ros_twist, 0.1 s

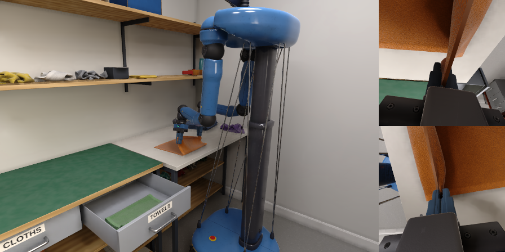R 386 -99 882, -10 29 -95, 99 1 -11, 6. L 384 137 883, -10 32 -94, -99 0 10, 7. Base. Camera -585 1248 1383, 60 -76 -25, -78 -62 1

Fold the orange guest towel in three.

right_twist: {linear: {x: 0.055, y: 0.013, z: -0.058}, angular: {x: 0.20, y: 0.24, z: 0.08}}
right_gripper: {position: 0.007}
left_twist: {linear: {x: 0.052, y: 0.020, z: -0.059}, angular: {x: 0.26, y: 0.19, z: 0.02}}
left_gripper: {position: 0.000}
cmd_vel: {linear: {x: 0.000, y: 0.000}, angular: {z: 0.00}}
